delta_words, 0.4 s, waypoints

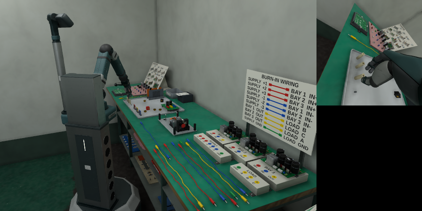R -295 645 2133, 10 100 -2, 16 1 99, 23, tips 15 27 125, 21 66 126, 4 66 126. Base. Camera 1527, -1 33 94, 100 3 0

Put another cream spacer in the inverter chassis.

R right 3 down 29 away 2 tipaway 0 open 1t500500500i500500500m500500500 B500500500
